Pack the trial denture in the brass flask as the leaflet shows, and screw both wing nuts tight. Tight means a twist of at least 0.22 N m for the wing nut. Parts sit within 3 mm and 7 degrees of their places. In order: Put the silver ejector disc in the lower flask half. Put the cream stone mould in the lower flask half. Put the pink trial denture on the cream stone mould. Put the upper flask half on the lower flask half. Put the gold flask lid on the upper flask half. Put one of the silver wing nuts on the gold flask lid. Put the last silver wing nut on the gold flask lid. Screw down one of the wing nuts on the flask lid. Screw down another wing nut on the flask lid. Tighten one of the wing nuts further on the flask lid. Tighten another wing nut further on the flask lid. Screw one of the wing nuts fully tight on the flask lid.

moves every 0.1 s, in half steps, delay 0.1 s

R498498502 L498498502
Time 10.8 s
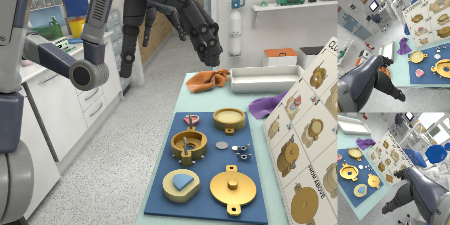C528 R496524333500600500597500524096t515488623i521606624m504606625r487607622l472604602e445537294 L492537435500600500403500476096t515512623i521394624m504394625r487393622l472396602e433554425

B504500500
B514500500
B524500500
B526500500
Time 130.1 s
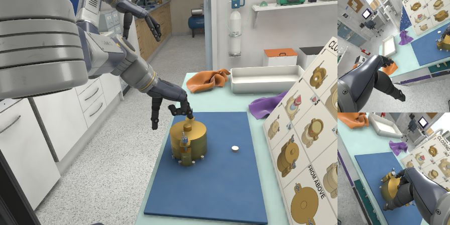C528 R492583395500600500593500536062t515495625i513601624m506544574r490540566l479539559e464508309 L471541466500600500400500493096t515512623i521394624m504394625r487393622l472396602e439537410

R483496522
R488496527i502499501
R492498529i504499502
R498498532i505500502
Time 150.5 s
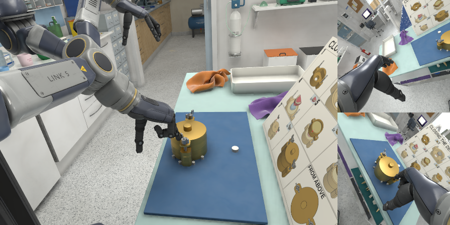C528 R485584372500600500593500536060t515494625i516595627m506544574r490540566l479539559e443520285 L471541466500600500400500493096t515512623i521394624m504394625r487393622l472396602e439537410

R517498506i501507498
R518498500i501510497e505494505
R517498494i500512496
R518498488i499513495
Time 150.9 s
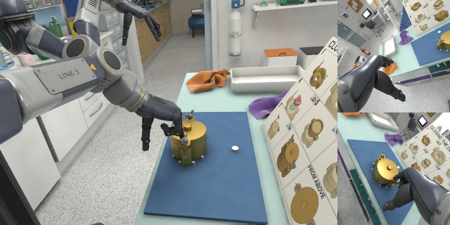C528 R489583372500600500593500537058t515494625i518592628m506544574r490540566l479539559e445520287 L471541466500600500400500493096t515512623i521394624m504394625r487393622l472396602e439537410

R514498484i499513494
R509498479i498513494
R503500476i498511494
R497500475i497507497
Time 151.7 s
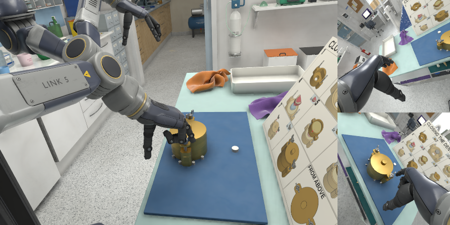C528 R490583365500600500593500537065t515495625i515606623m506544574r490540566l479539559e438519282 L471541466500600500400500493096t515512623i521394624m504394625r487393622l472396602e439537410

R484496500
R492490501i500498500
R498482502i500499500
R498474502
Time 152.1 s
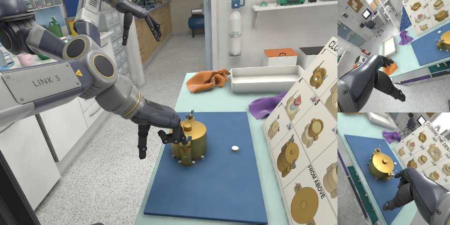C528 R488582364500600500593500537062t515495625i515599626m506544574r490540566l479539559e436518281 L471541466500600500400500493096t515512623i521394624m504394625r487393622l472396602e439537410

R498474502
R498480502
R498488502
hold
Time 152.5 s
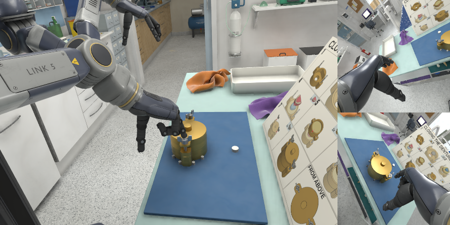C528 R488578364500600500593500537062t515494625i515599625m506544574r490540566l479539559e435515281 L471541466500600500400500493096t515512623i521394624m504394625r487393622l472396602e439537410

hold
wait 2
R497498508
R498498516
R498498528
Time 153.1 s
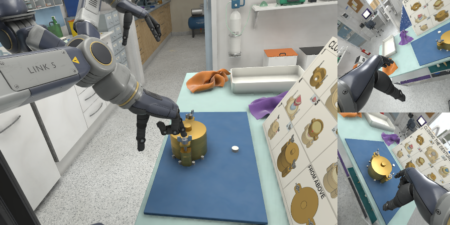C528 R488577365500600500593500537062t515494625i515599625m506544574r490540566l479539559e436515282 L471541466500600500400500493096t515512623i521394624m504394625r487393622l472396602e439537410

R497500536e539498523
R498506532
R497512526
R496518516
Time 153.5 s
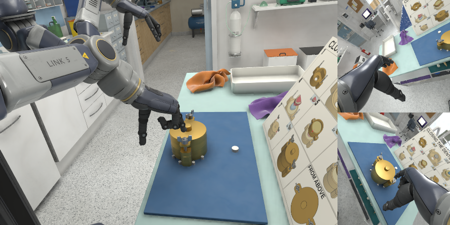C528 R488579372500600500593500537062t515494625i515599625m506544574r490540566l479539559e443515286 L471541466500600500400500493096t515512623i521394624m504394625r487393622l472396602e439537410

R497522504
R498518502
R498512502
R506504499
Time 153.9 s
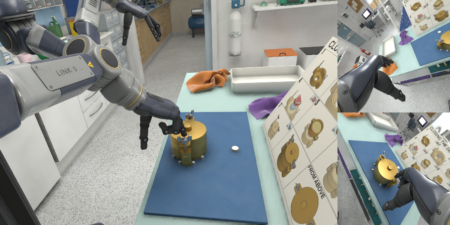C528 R488583373500600500593500537062t515494625i515599625m506544574r490540566l479539559e445518287 L471541466500600500400500493096t515512623i521394624m504394625r487393622l472396602e439537410

R513500496
R513498490
R512498485e491492495
R508498483e487492492
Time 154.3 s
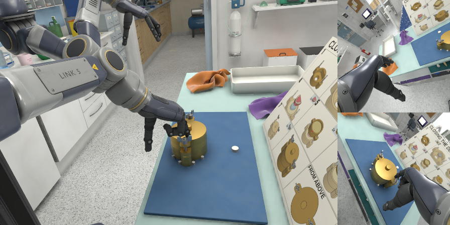C528 R491583371500600500593500537062t515494625i515599625m506544574r490540566l479539559e445519287 L471541466500600500400500493096t515512623i521394624m504394625r487393622l472396602e439537410

R503500480e483496490
R499500478
R495500477i498499500
R488500480i497498500
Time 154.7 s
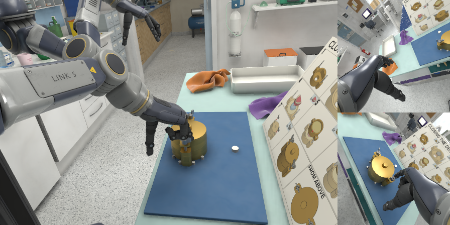C528 R491583367500600500593500537063t515494625i517601625m506544574r490540566l479539559e441518284 L471541466500600500400500493096t515512623i521394624m504394625r487393622l472396602e439537410

R484498484
R479498491i498495501
R476498499
R475500505i499494502
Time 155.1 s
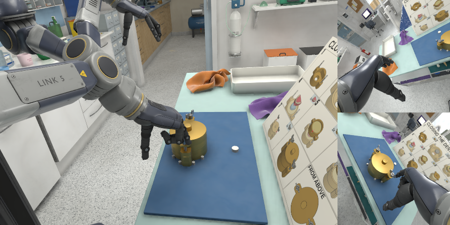C528 R489583364500600500593500537063t515494625i514602624m506544574r490540566l479539559e436517282 L471541466500600500400500493096t515512623i521394624m504394625r487393622l472396602e439537410

R476500511i500494502
R480500516i501493502
R483498522
R489498525i503496501e524498513
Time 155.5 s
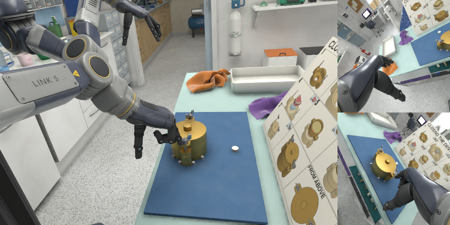C528 R485584366500600500593500536061t515494625i513598626m506544574r490540566l479539559e437518282 L471541466500600500400500493096t515512623i521394624m504394625r487393622l472396602e439537410

R495500526
R501500524i503500500
R507498523i503503500
R512498520i502505499
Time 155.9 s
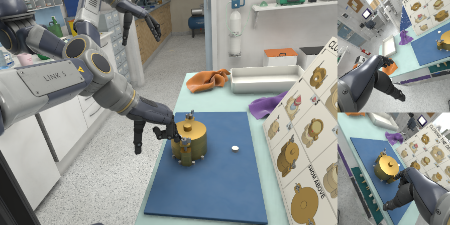C528 R484584371500600500593500536059t515494625i515593627m506544574r490540566l479539559e442519285 L471541466500600500400500493096t515512623i521394624m504394625r487393622l472396602e439537410

R515498512i501506499
R509494505i501507499
R503488504
R501480504i500508498
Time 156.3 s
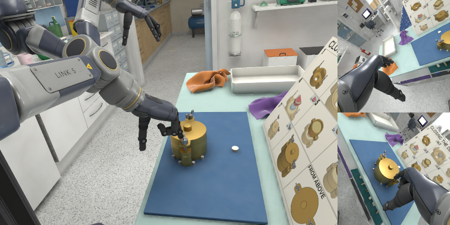C528 R487583373500600500593500537060t515494625i517595627m506544574r490540566l479539559e445519287 L471541466500600500400500493096t515512623i521394624m504394625r487393622l472396602e439537410

R503474508
R507470521i498507497
R513474538i499502499e538482533
R521484557i499498501e556486552
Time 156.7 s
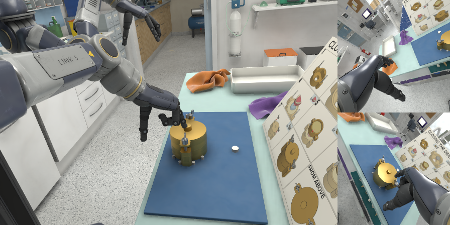C528 R488578377500600500593500537063t515494625i516602624m506544574r490540566l479539559e447516289 L471541466500600500400500493096t515512623i521394624m504394625r487393622l472396602e439537410

R525492570e564500565
R525498570e558504564
R522502561
R515502542i500499500
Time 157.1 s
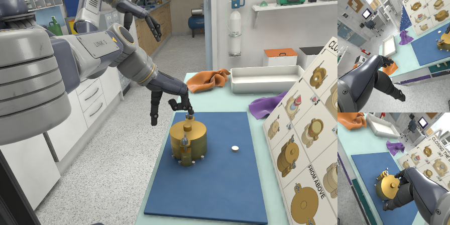C528 R495577391500600500593500537062t515495625i515600626m506544574r490540566l479539559e460515301 L471541466500600500400500493096t515512623i521394624m504394625r487393622l472396602e439538410

R507502525
R500500512
hold
hold
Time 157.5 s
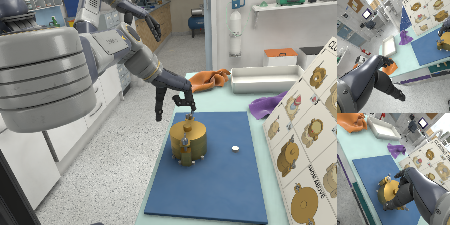C528 R496577396500600500593500537062t515495625i515599626m506544574r490540566l479539559e465516308 L471541466500600500400500493096t515512623i521394624m504394625r487393622l472396602e439537410

hold
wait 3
R500506502
R500512500
R498518500
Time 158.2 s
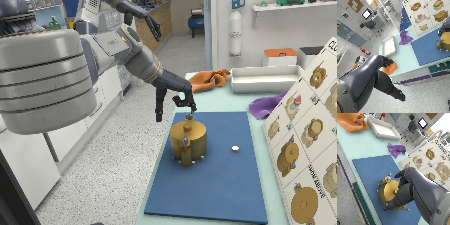C528 R497578396500600500593500537062t515495625i515599626m506544574r490540566l479539559e465517308 L471541466500600500400500493096t515512623i521394624m504394625r487393622l472396602e439537410

R498524500
R498522502
R498516502e503504504
R492508497
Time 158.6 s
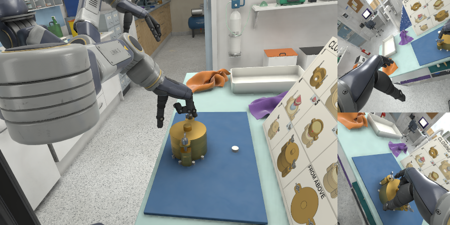C528 R497583396500600500593500537062t515495625i515599626m506544574r490540566l479539559e465520308 L471541466500600500400500493096t515512623i521394624m504394625r487393622l472396602e439537410

R487500492
R481500493
R480498497
R481498504
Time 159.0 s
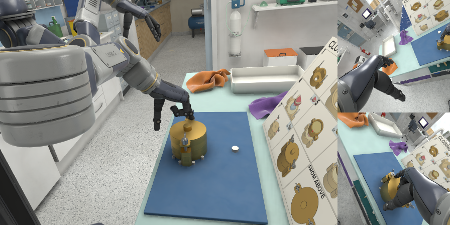C528 R494584394500600500593500537062t515495625i515599626m506544574r490540566l479539559e464520307 L471541466500600500400500493096t515512623i521394624m504394625r487393622l472396602e439537410

R481498508
R482500512
R484500518
R485498520
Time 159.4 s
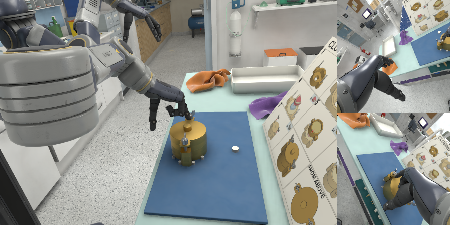C528 R491584396500600500593500536063t515495625i514601625m506544574r490540566l479539559e465520307 L471541466500600500400500493096t515512623i521394624m504394625r487393622l472396602e439537410

R487498524i503498501
R492498527
R496498528i506499501e511496522
R497494520
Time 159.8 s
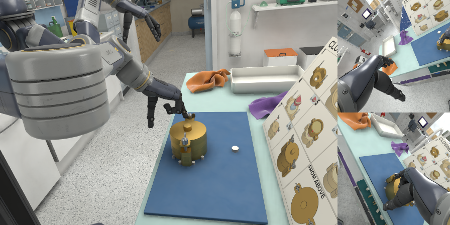C528 R490584399500600500593500536061t515495625i514597626m506544574r490540566l479539559e467521311 L471541466500600500400500493096t515512623i521394624m504394625r487393622l472396602e439537410

R499486508i503503500
R500478502i502504499
R500472500i501505499
R500476500i500506498
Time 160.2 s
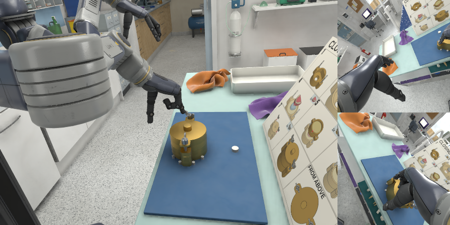C528 R490581401500600500593500537060t515494625i517595627m506544574r490540566l479539559e468519313 L471541466500600500400500493096t515512623i521394624m504394625r487393622l472396602e439537410

R498482502i499507498
Ri498503499
Ri498502499
hold
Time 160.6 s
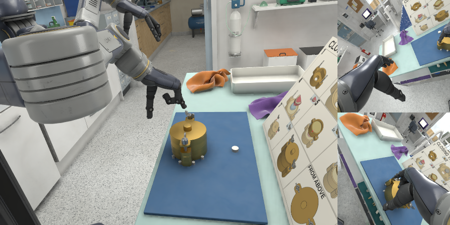C528 R490578401500600500593500537062t515494625i516599626m506544574r490540566l479539559e468517313 L471541466500600500400500493096t515512623i521394624m504394625r487393622l472396602e439537410

hold
hold
R498494500500496500500t500507500i500498499
R501490496500492500500t500511500i500495499
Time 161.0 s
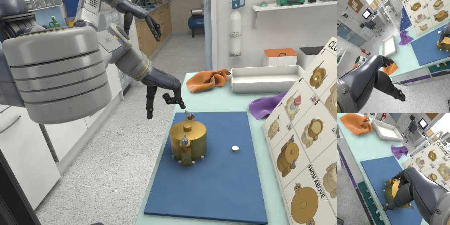C528 R490578401500600500593500537060t515495625i515595627m506544574r490540566l479539559e468517313 L471541466500600500400500493096t515512623i521394624m504394625r487393622l472396602e439537410

R501490490500482500500t500510499
R502490484500470500500t500509499i500498498e475496460
R505492478500456500500t500510500i500494499e465496447
R508496473500444500500t500512500i500490499e459504444
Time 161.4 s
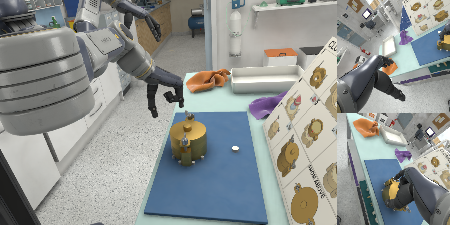C528 R491576398500600500584500554043t515508624i515590626m506544574r490540566l479539559e464516307 L471541466500600500400500493096t515512623i521394624m504394625r487393622l472396602e439537410

R510498469500438500500t500511500i500489500
R512498467500438500500t500509500i500488500
R510498469502436500500t500508500i500488500
R510498469500434500500t500508500i500488500
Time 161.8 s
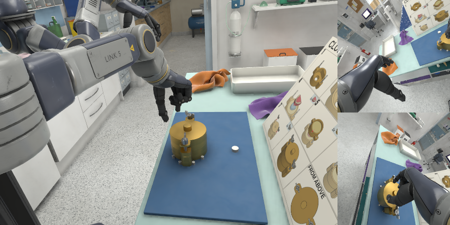C528 R494575391500600500551501586023t515521624i515575625m506544574r490540566l479539559e456519296 L471541466500600500400500493096t515512623i521394624m504394625r487393622l472396602e439537410

R510498469500436498500t500503500i500495500
R508500469500436500500t501508498i501490498m500500499r500500499l500500499
R508500469500434500500t500502500i500497500m499500500r500501500l500500501e516528518
R508500471500434500500t500503500i500498500m499500500l500500501
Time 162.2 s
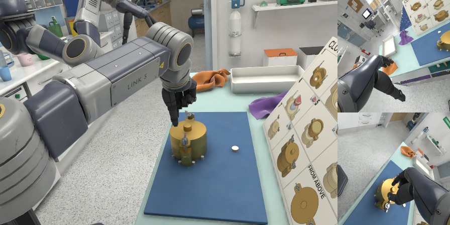C528 R496575384500600500504500600009t516529624i516563625m506544574r490540565l479539559e454530294 L471541466500600500400500493096t515512623i521394624m504394625r487393622l472396602e439537410

R510502471498436500500t500505499i500495499m500500499l501500500
R510504471498438500500t502520494i503480493m501500497r500500497l501500498
R508506473500444498500t500502500i500498500m501500500r500499500l500500499e524498529
R505506478500454498500t500508498i501494498m500500499r500500499l500500499
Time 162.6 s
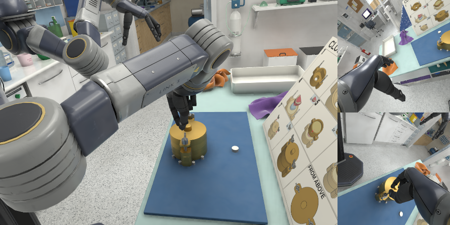C528 R499576377500600501457499590000t516540621i517552622m506544572r490541564l479539559e459534300 L471541466500600500400500493096t515512623i521394624m504394625r487393622l472396602e439537410

R502504484498468500500t499491503i498510503m500500502r500500502l500500501
R501502492498480500500t499492502
hold
hold
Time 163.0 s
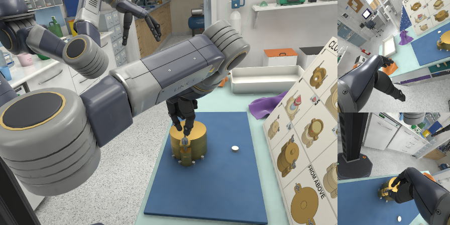C528 R500577374500600500439500579006t515532624i515562625m507544574r490540566l479539559e463533305 L471541466500600500400500493096t515512623i521394624m504394625r487393622l472396602e439537410

hold
hold
Ri500501500
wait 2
R498502500
R498506500
R498512500
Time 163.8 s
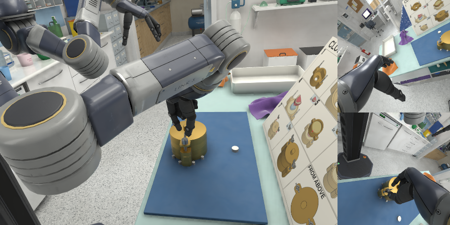C528 R500578374500600500439500579008t515530624i516563625m507544574r490540566l479539559e463533305 L471541466500600500400500493096t515512623i521394624m504394625r487393622l472396602e439537410

R500518502
R500520502
R498520502500498500500
R496516501
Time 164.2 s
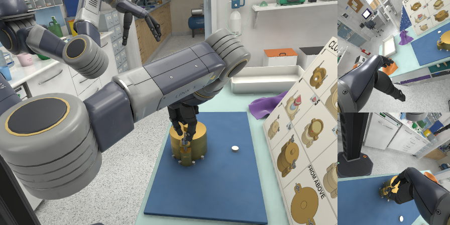C528 R500581373500600500439500579008t515530624i516563625m507544574r490540566l479539559e462535305 L471541466500600500400500493096t515512623i521394624m504394625r487393622l472396602e439537410

R496510501500504500500
R498504502500524500500e486502482
R498500500500546500500
R496498499500568500500e456506450
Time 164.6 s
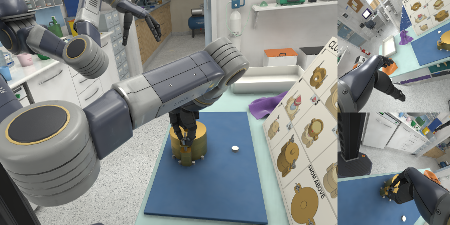C528 R500584374500600500445500583008t515530624i516563625m507544574r490540566l479539559e461537303 L471541466500600500400500493096t515512623i521394624m504394625r487393622l472396602e439537410

R496498501500586500500
R498498502500594498500e446488447
R498498502500594498500
R498498502500586500500t502501500
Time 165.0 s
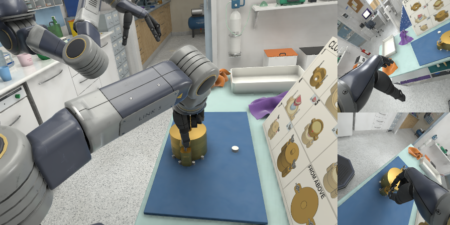C528 R500584373500600500503500600009t513530624i516563625m507544574r490540566l479539559e450536292 L471541466500600500400500493096t515512623i521394624m504394625r487393622l472396602e439537410

R500498500500578500500i499500500
R500498500500576500500t505502500e487474488
R498498502500576500500t505502500i498499500e498510500
R498498500500576500500t506502500
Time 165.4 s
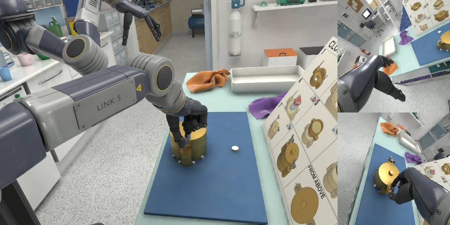C528 R500584374500600499560501580009t512529624i516564625m507544574r490540566l479539559e444530286 L471541466500600500400500493096t515512623i521394624m504394625r487393622l472396602e439537410

R500500500500582500500t506502500
R500500500498588498500t508503500
R500498498498586498500t509503500
R500498498500582500500e559510558
